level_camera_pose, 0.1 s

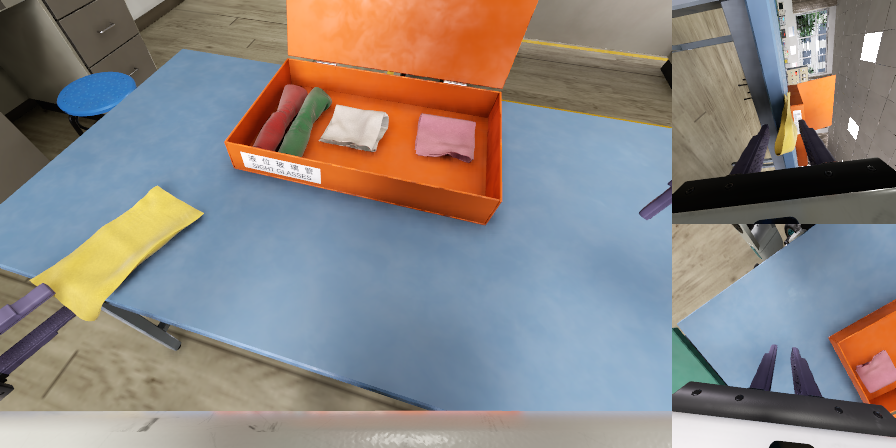R 355 265 194, 0 100 0, -55 0 84, 26. L -436 471 182, 56 4 83, 2 -100 3, 54. Base. Head 0 55. Camera 462, 0 82 57, 100 0 0
R589566298500600500445500584026 L391618296556504583502400503054 B500500500 E500500

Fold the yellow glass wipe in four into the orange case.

L391618295557504582502400503045
